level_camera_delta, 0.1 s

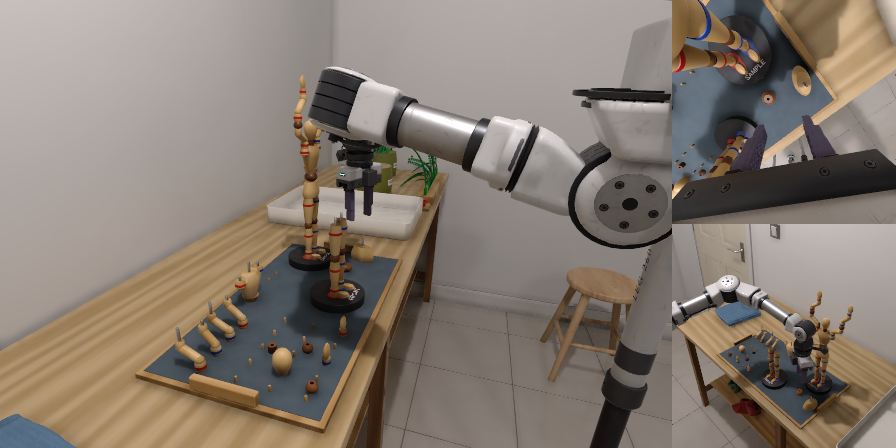R 62 321 973, 2 100 -1, 73 -1 68, 50. Base. Camera 486, 0 34 94, 100 -1 0

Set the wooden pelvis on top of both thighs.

R510545536500481501500
